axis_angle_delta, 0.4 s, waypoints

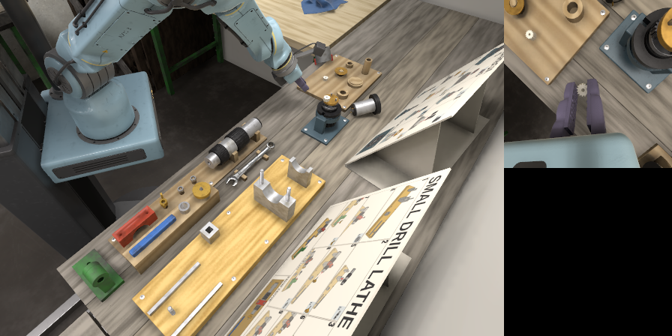R 598 -83 81, 60 -5 -80, -8 -100 0, 14. Base. Camera 254 -739 636, 17 60 -78, 95 -30 -2

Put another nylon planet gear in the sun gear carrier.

position: 1.9 -7.1 5.4; rotation: 0.04 0.00 -1.00 2.2; gripper: 1.0
base: 0.0 0.0 0.0
